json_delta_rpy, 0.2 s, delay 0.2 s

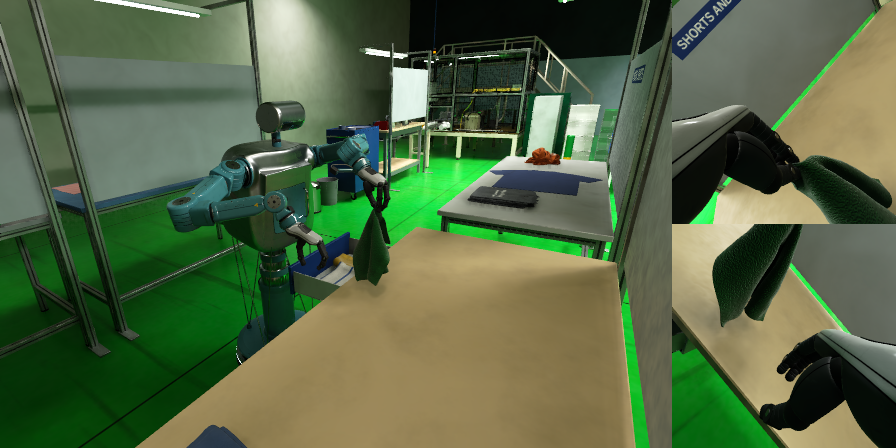R 527 -298 933, 0 0 -100, 97 26 0, 44, tips 15 17 124, 21 76 125, 4 76 125. L 652 -99 1082, 23 -4 -97, -96 16 -23, 0, tips 15 -35 124, 21 -48 125, 4 -45 124. Base. Camera 1232 -1056 1435, -59 74 -34, 79 61 -3

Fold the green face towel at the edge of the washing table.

{"right": {"position": {"x": 1.6, "y": 3.9, "z": -0.2}}, "left": {"position": {"x": 0.7, "y": 12.5, "z": -13.5}, "rotation": {"roll": -0.1, "pitch": 0.5, "yaw": 0.4}}}
